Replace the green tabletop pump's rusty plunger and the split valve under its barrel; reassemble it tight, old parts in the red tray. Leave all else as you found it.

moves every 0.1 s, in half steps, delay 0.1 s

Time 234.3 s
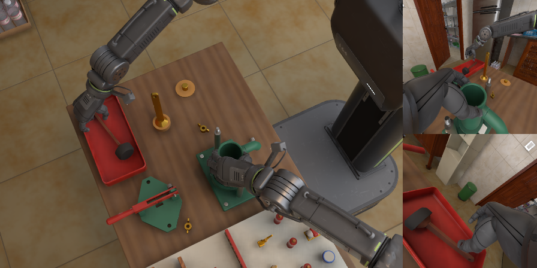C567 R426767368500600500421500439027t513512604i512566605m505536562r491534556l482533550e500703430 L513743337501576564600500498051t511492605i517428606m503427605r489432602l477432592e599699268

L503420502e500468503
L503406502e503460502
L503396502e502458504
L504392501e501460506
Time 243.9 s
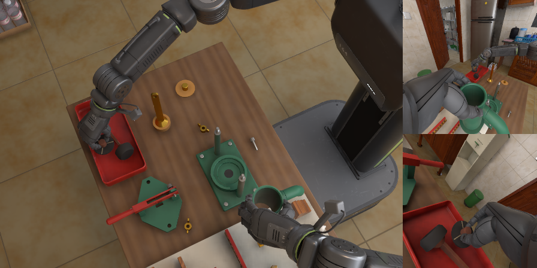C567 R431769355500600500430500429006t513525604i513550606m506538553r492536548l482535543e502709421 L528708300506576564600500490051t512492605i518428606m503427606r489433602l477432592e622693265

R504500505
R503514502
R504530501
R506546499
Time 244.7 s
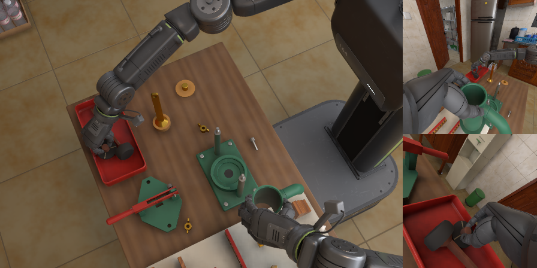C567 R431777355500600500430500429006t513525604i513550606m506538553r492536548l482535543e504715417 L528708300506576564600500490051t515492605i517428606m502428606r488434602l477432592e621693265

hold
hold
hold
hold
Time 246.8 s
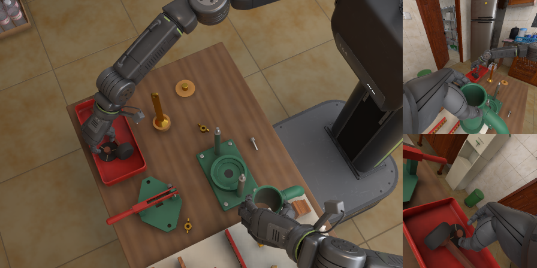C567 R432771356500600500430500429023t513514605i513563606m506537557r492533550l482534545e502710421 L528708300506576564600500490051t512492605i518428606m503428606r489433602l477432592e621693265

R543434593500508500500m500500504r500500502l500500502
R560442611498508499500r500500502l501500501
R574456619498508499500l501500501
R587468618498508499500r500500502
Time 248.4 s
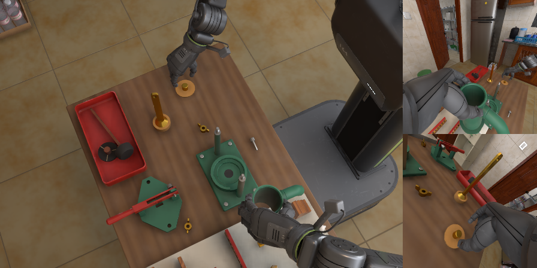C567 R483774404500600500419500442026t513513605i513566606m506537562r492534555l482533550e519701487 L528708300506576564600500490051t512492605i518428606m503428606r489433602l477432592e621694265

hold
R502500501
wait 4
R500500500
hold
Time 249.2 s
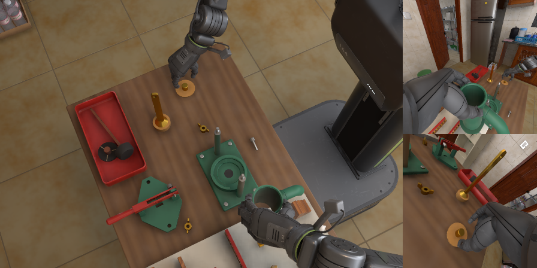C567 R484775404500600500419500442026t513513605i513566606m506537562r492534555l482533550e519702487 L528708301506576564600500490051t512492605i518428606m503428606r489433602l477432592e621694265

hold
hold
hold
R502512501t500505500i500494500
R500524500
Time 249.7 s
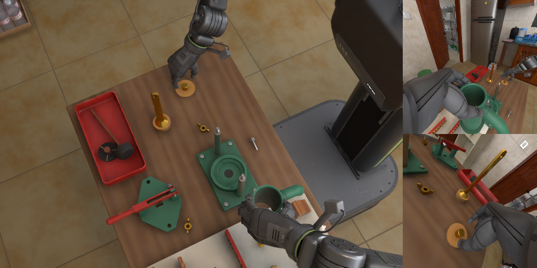C567 R484775404500600500419500442026t513513605i513566606m506537562r492534555l482533550e518702486 L528708301506576564600500490051t512492605i518428606m503428606r489433602l477432592e621694265

R500532500t500505500i500493500
R500532500t500505500i500493500e487506483
R502526501500502500500t500504500i500493500
R502518501t500505500i500492500
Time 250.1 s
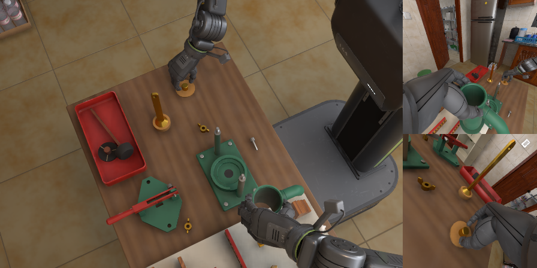C567 R483780404500600500419500442015t513519605i513557606m506537562r492534555l482533550e517703485 L528708301506576564600500490051t512492605i518428606m503428606r489433602l477432592e621694265

Rt500505500i501492500
Rt500505500i501492500
Rt500505500i500498499
Rt500504499i501493498
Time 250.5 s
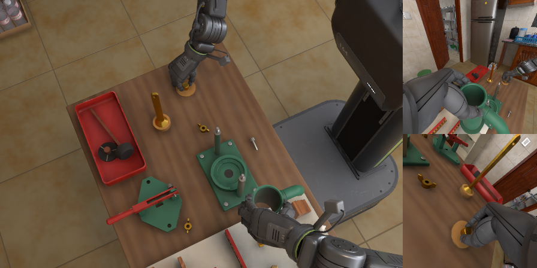C567 R483782404500600500418500442008t513523605i513550607m506537562r492534555l482533550e516704484 L528708300506576564600500490051t512492605i518428606m503428606r489433602l477432592e621693265

Rt500509497i501489495m500500498r500500498l500500499
Rt501512496i502485494m500500497l501500498
Rr500500497
Rt501513496i502488496m500500497l501500498
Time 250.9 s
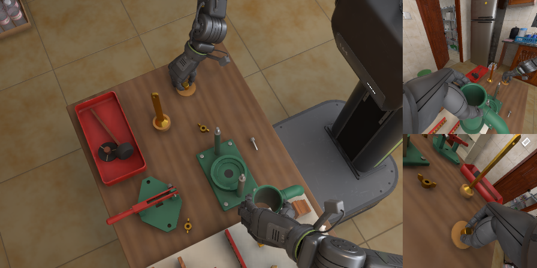C567 R483782404500600500418500442007t513523605i513548605m506537559r492534553l483533548e516704484 L528708300506576564600500490051t512492605i518428606m503428606r489433602l477432592e621693265

Rr500500498l500500498
Rm500500497r500500498l500500498
hold
Ri502487495m500500497r500500498l500500498
R502488501
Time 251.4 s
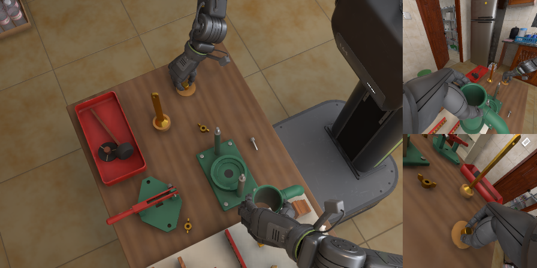C567 R483782404500600500418500442006t513524604i513549606m506537556r492533551l482533546e516704484 L528708301506576564600500490051t512492605i518428606m503428606r489433602l477432592e621693265

R503472500m500500498r500500498l500501498
R501446491
R501422478 Lt508450479
R500400463m500501499r500501499l500501499
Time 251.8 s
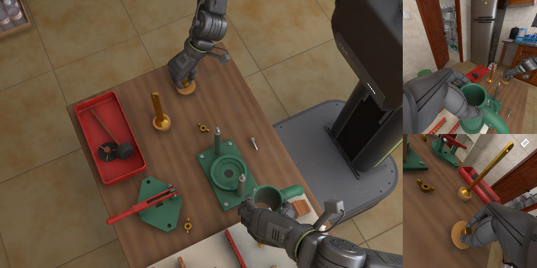C567 R483777403500600500418500442007t513524604i513548606m506537554r492533549l482534544e517703485 L528708301506576564600500490051t512492605i518428606m503428606r489433602l477432592e621693265

R501386448e482454474
R503378435e473446458
R506376428e471438449
R512376422r499501499
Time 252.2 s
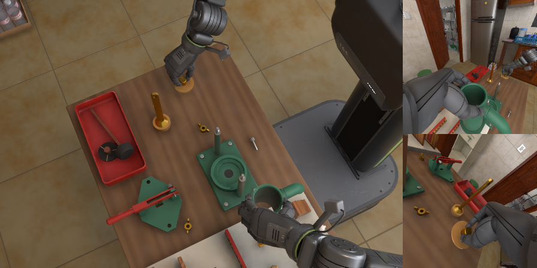C567 R483759394500600500418500442007t513524604i513548606m506538553r492534548l482535543e515696481 L528708301506576564600500490051t515492605i518428606m503428605r489434602l477432592e621693265

R517380419
R521384414 Lt504450478r501508499
R526390410
R534398403e478436407
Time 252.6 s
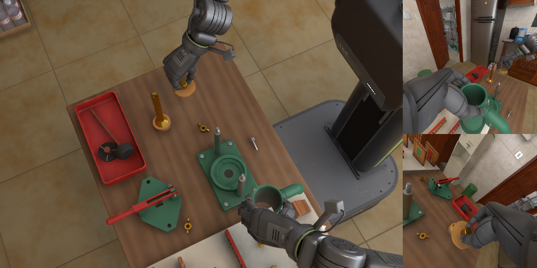C567 R485739380500600500418500442007t513524604i513548606m506538553r491535547l482535543e510686471 L528708301506576564600500490051t514492605i518428606m503428605r489434602l477432592e621693265

R543408397e483436398
R552428395e487442392
R559450395e493450391
R565480401e502450392
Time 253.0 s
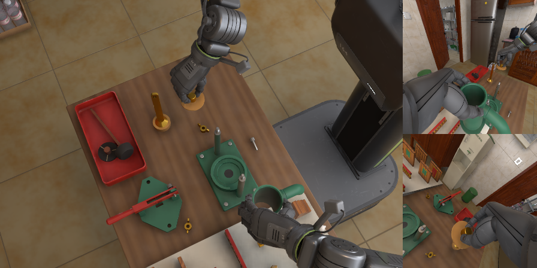C567 R492725363500600501418501442007t513524604i513548606m506538553r491535547l482535543e507675455 L528708300506576564600500490051t514492605i518428606m503428605r489434602l477432592e621693265

R569510409e505462392
R568544421e503484398
R567576432e495514402
R558602444e491538407
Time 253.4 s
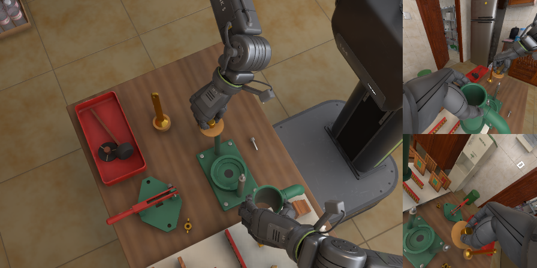C567 R503727347500600501418500442007t513524604i513548606m506538553r491535547l482535543e507669437 L528708300506576564600500490051t514492605i518428606m503428605r489434602l477432592e621693265

R551618458e489554417
R542630469e489564427 Lt504450479
R533636479e488576439
R524632488e489578450
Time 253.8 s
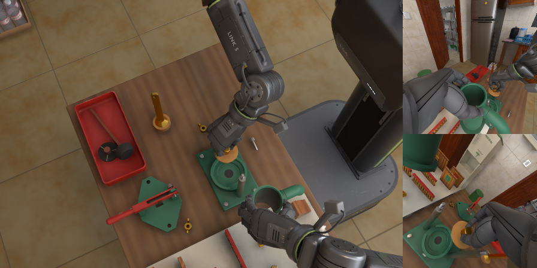C567 R511747340500600501418500442007t513524604i513548606m506538553r491535547l482535543e506676422 L528708300506576564600500490051t513492605i518428606m503428605r489433602l477432592e621693265

R516622495e491578461
R511600498e494568471
R506572502e497552480
R503544502e498534489
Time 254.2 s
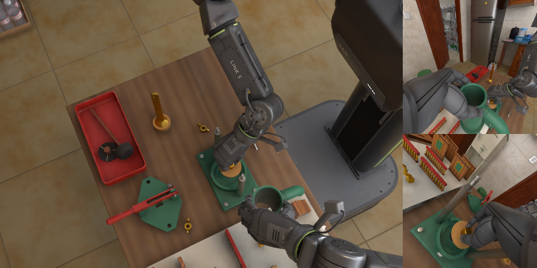C567 R513767338500600500418500442007t513524604i513548606m506538553r491535547l482535543e504688415 L528708300506576564600500490051t512492605i518428606m503428605r489433602l477432592e621693265

R502522504e500518493
hold
Rt502512497i502488496r500501500
hold
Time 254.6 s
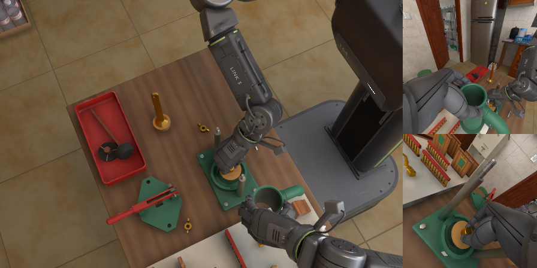C567 R513771338500600500418500442007t513524604i513548606m506538553r491535547l482535543e504692413 L528708300506576564600500490051t512492605i518428606m503428605r489433602l477432592e621693265

hold
hold
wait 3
R499504502499500502500
R496510499498500503500
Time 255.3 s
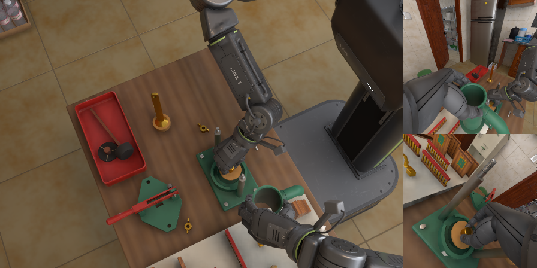C567 R513771338500600500418500442007t513524604i513548606m506538553r491536547l482535543e504692413 L528708300506576564600500490051t512492605i518428606m503428605r489433602l477432592e621693265

R497518500
R499522502
R500520503
R502516501
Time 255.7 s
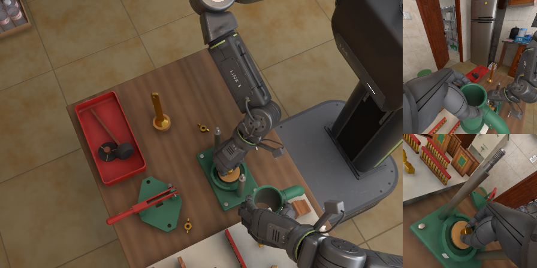C567 R512774338499600499418499442007t513524604i513548606m506538553r491536547l482535543e504694413 L528708300506576564600500490051t512492605i518428606m503428605r489433602l477432592e621693265

R502510501
hold
R500502503
hold
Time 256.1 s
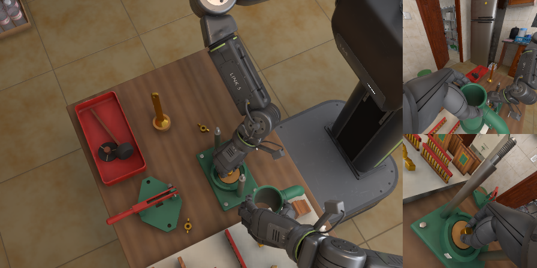C567 R512776337499600499418499442007t513524604i513548606m506538553r491536547l482535543e504696412 L528708300506576564600500490051t512492605i518428606m503428605r489433602l477432592e621693265

hold
R502498504t501510498i502491497 L502492501
R502496504t500503499i500497499
Rt500499500i500501500
R500494503t500498500 L501492506
R500480503t500498500i500502500 L496484519
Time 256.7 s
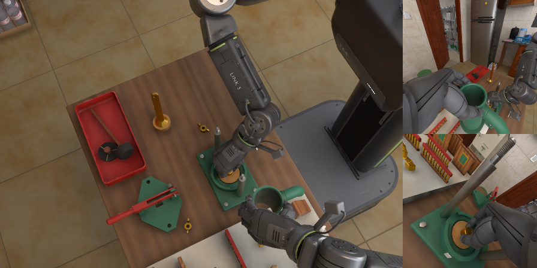C567 R512776338499600499418499442009t513522604i513550606m506538553r491536547l482535543e504696412 L528708300506576564600500490051t512492605i518428606m503428605r489433602l477432592e621693265

R502460504500498500500t500498500 L489472539
R500434503500490500500t500495500i499507500m500500501r500499501l500500501e500452517 L478456563
R496414505500478500500t500493500i499511499m500501503r500498503l501498502e500436530 L470444585500498500500
R482392507500468500500t500496500m500499504r500499505l500498504e501422550 L463442602
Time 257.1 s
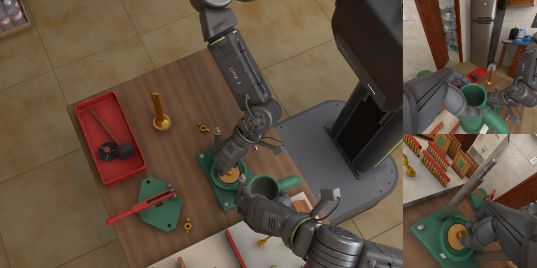C567 R512770338499600500420499440015t513518605i513554606m506538553r491535548l482535543e504693414 L526704306506576564600500490051t512492604i518429606m503428605r489433602l477432592e619692265

R469380509500460500500t500499500i500505500m499498507l500499503e501420570 L460446609498498499500
R449378515500456500500t500502500r500500502e504426580 L460462609
R433384520500454500500m500500504r500500502l501500501e506438584 L462482603
R417396529500454500500m500500502l501500501e506454586 L467510590500498500500t507450479
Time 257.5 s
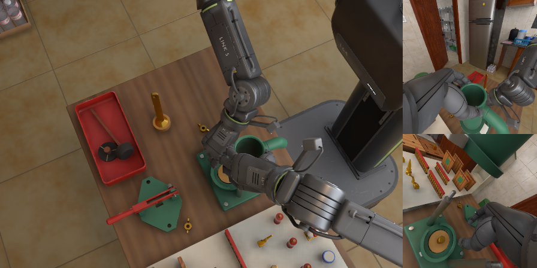C567 R507751339499600500435499424020t513517605i513562606m505536560r491534552l482533547e504680424 L519697324506577563600499491051t512492604i518428606m503428605r489433602l477432592e608686267

R407408539498454499500r500500502l500500501 L473538574
R401422554498454499500m500500501r500500502l500500501 L479572556
R400436566499452502500l500500501 L485596541500498500500
R402450580499452502500l500500501 L492614524e484534498
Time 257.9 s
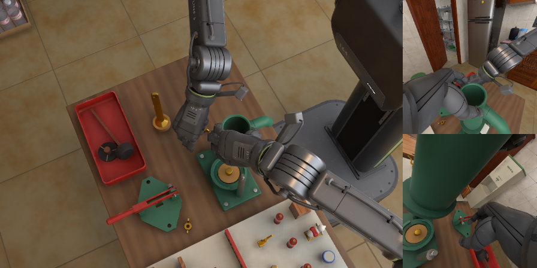C567 R491736345500600499457500410019t513517605i513562606m505536562r492534554l482533548e505674438 L514705336506577563600499492051t513492605i518428606m503428605r489433602l477432592e600684270

R406464592500452500500r500500501l500500501 L498620513e490536497
R416476605500454500500 L504620505
R427488610502454501500l501500501 L505618504
R445504606502458501500 L504610501
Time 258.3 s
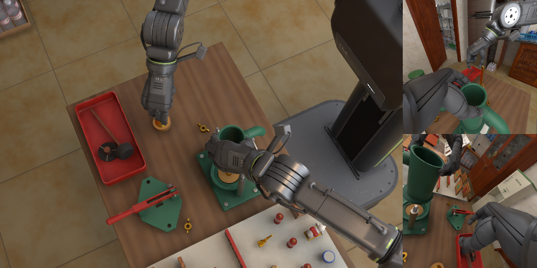C567 R475730360500600499482499402019t513517605i513562606m505536562r492534555l482533549e504681452 L513725338505577563600499493051t513492605i518428606m503428605r489433602l477432592e598690269

R460516595502462501500e505536544 L504600501
R478524568500472500500 L503578500
R489526539500480500500 L503554500
R498520516 L503528500
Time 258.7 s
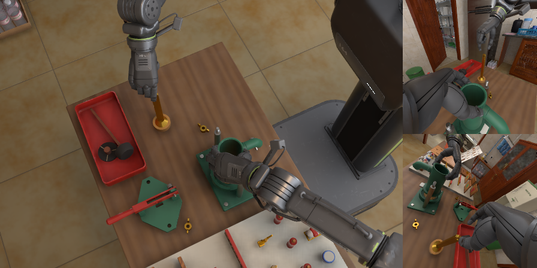C567 R468733375500600499502499400019t513517605i513562606m505536562r492534556l482533550e505688461 L513742338505577563600499493051t513492605i518428606m503428605r489433602l477432592e597698269

hold
R503502502
hold
hold
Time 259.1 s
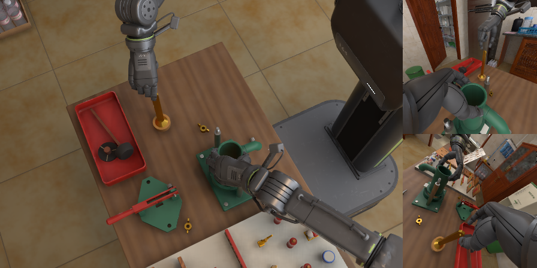C567 R468735376500600499505499400019t513517605i513562606m505536562r492534556l482533550e505690462 L513745338505577563600499493051t513492605i518428606m503428605r489433602l477432592e597699269

hold
hold
R506498499 L504494498
hold
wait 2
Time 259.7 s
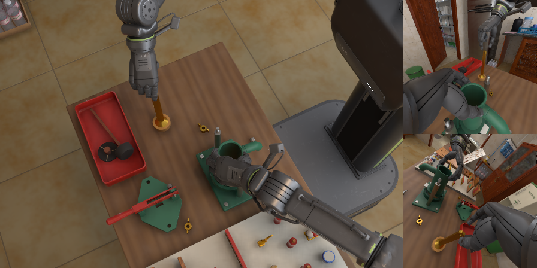C567 R468735376500600500505500400019t513517605i513562606m505536562r492534556l482533550e505690462 L513745338505577563600499493051t513492605i518428606m503428605r489433602l477432592e597699269

hold
R502510501500498500500t500505500i500493500 L503496500498502499500
R502522501500496500500 L503498500497504500500
R503532500t499505500i500493499 L503504500
R503532500500496503500t499504500i500493500 L502508501
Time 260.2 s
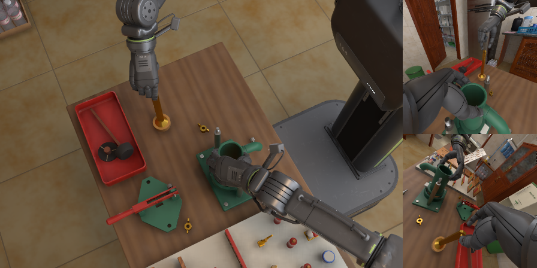C567 R468737376500600500506500400013t513521605i513557606m505536562r492534556l482533550e505691461 L513745338506578563600499492051t513492605i518428606m503428605r489433602l477432592e597700269

R503526500t500504500i501494500 L502512501
R502518501t500504500i501494500 L502514501
Rt500505500i501493500 L504514501
Rt500505500i500494500 L504512501
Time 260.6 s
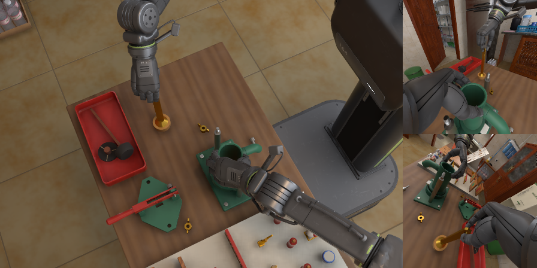C567 R468742376499600500508500400005t513525605i513549606m505536562r492534556l482533550e505693461 L513747338506578562600499491051t513492605i518428606m503428605r489433602l477432592e597701269

Rt500505500i501494499 L503508500
Rt500505500 L503504500
Rt500502500
Rt501505498i501493498r500500499 L503498502
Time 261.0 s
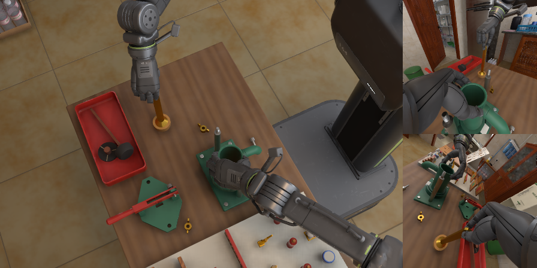C567 R468742376499600500508500400000t513530605i514544606m505536562r492534556l482533550e504693461 L513750338506578562600500491051t513492605i518428606m503428605r489433602l477432592e597702269

Rt501509497i502488496m500500497r500500497l500500498
Rt501511496i502487495
Rt501512496
Rm500500497r500500498l501500498
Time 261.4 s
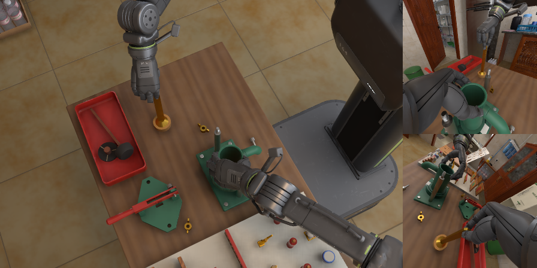C567 R468742376499600500508500400000t513531605i516541605m505537560r492534553l482533548e504693461 L513750338506578562600500491051t513492605i518428606m503428605r489433602l477432592e596702269

Rt502508497i500493497r500500498
Rt502506498i499495498m500500497r500500498l500500498
R504488501t503510497i500491497m500500497r500500498l500500498
R504472501t503512496i501490496r500500498 Lt504450479i499531493r502509498
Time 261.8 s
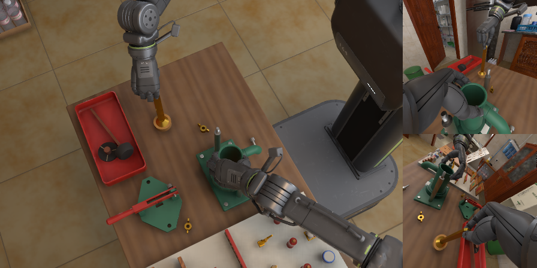C567 R468742376499600500508500400000t512531604i514542605m505537557r492534551l482533546e504693461 L513750338506578562600500491051t513492605i518428606m503428605r489434602l477432592e596702269

R505448494498498499500i502489496m500500498r500500498l500501498
R506424485498496499500m500501498r500501498 L503496500
R514406468498494499500t503515494i502489495e496462468
R521396451497494500500t504517493i503487494r500501499l500501499e494452454 Le496496502
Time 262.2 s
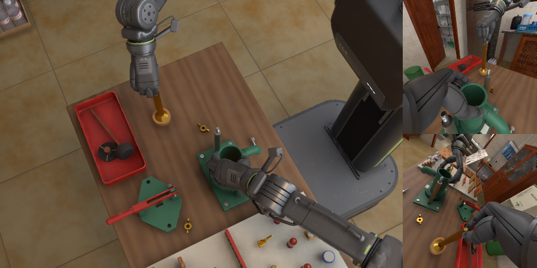C567 R468736375500600499509499400000t512531604i514541605m505537554r492534549l482534544e505691460 L513750338506578562600500491051t513492605i518429606m503428605r489433602l477432592e596702269

R532394436497494500500t504519492i503484492r500501499
R540398428497492500500t504520492i504481491
R548404424498492499500t504522490i504479489
R557408422498492499500i505478488r499501499
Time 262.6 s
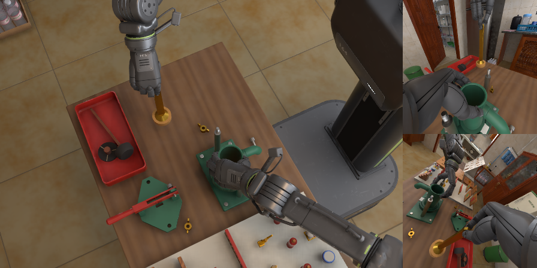C567 R472719366500600498513498401000t513532604i514541605m505538553r492535548l482535543e504683453 L513750338506578562600500491051t513492605i518429606m503428605r489433602l477432592e596702269

R565414424498494499500e506454440
R576418427496494499500t505523490e508454444
R584424433496492499500e512454449
R593430437497492498500
